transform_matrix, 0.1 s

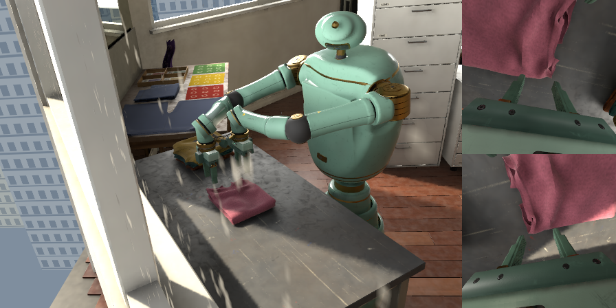R 578 -134 893, 0 3 -100, -1 100 3, 55. L 438 -132 892, 0 3 -100, 0 -100 -3, 55. Base. Camera 1066 1088 1676, -38 -80 -47, -88 47 -8
right matrix: -1.000 -0.006 0.002 0.578 -0.006 1.000 0.030 -0.134 -0.002 0.030 -1.000 0.893; gripper: 0.055
left matrix: 1.000 0.001 0.000 0.438 0.001 -1.000 0.027 -0.132 0.000 -0.027 -1.000 0.892; gripper: 0.055
base: 0.000 0.000 0.000

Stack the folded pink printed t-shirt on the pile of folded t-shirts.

right matrix: -1.000 -0.007 0.000 0.578 -0.007 1.000 0.007 -0.133 0.000 0.007 -1.000 0.901
left matrix: 1.000 0.000 -0.003 0.438 0.000 -1.000 0.010 -0.132 -0.003 -0.010 -1.000 0.899
